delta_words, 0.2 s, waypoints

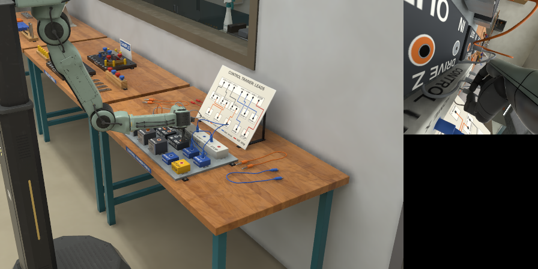R -54 994 2203, 55 37 75, -81 1 59, 0, tips 23 46 128, 25 69 131, 8 54 76, -14 52 67. Base. Camera 1078, 0 44 90, 100 -1 0

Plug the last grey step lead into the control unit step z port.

R down 4 open 1t502516491i502484491m500500500r500500500 B500500500
